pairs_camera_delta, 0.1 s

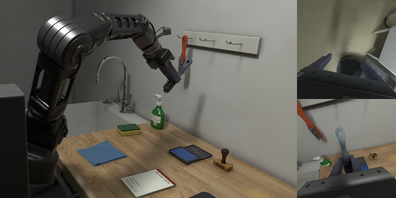R 98 -81 1029, 52 60 60, 60 24 -76, 30. L -914 15 931, -8 96 27, 81 -10 58, 110. Camera 492, 8 -96 -27

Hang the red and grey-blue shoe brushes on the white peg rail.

R: position x=+9 y=-42 z=-12 rotation rx=+5.7 ry=+2.9 rz=-7.1 grip=-30 | L: position x=+0 y=+0 z=+0 rotation rx=+0.1 ry=+0.0 rz=+0.0
